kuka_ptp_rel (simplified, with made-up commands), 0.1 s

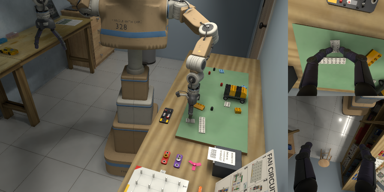R joints -37 146 45 86 -83 42 38, 404 -370 404, 0 0 -100, 0 100 0, 126, tips 0 -74 146, 0 74 147. L joints 82 34 -110 63 -65 4 120, 451 359 66, 0 0 -100, -100 3 0, 16, tips 0 17 146, 0 -16 146. Torso joints 589. Base. Camera 1495 220 892, -82 -9 -57, -11 99 0

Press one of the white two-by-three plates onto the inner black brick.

L: PTP_REL {A1 -0.88, A2 -0.41, A3 -0.13, A4 -1.12, A5 0.76, A6 0.04, A7 -0.52}
L: GRIP(16.7)
